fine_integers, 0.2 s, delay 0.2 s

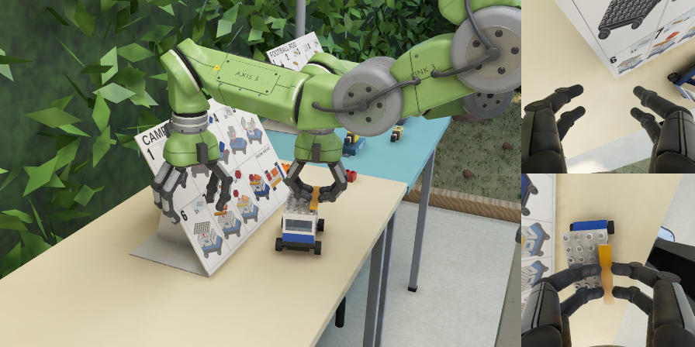R 335 1 110, 1 -1 -100, -92 -39 0, 11, tips 18 -15 130, 18 11 130, -18 13 130, -18 -14 130. L 452 244 160, 2 -1 -100, -38 -92 0, 71, tips 18 43 146, 18 -43 145, -18 -43 145, -18 43 145. Base. Camera -162 934 629, 51 -76 -40, -83 -56 0
33463,127,11036,26146,-17334,157,1079,1845,-1531,12959,1842,1148,12963,-1842,1267,12978,-1842,-1358,13008,45212,24357,15980,30785,-6141,302,7051,1838,4326,14559,1842,-4326,14537,-1842,-4322,14543,-1842,4345,14533,0,0,0

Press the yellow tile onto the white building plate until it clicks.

33700,134,10906,26237,-17414,-12,785,1845,-1473,12865,1842,852,12766,-1842,779,12704,-1842,-868,12770,45200,24328,15987,30786,-6140,302,7050,1839,4339,14559,1842,-4317,14544,-1842,-4353,14595,-1842,4314,14532,-2,2,3
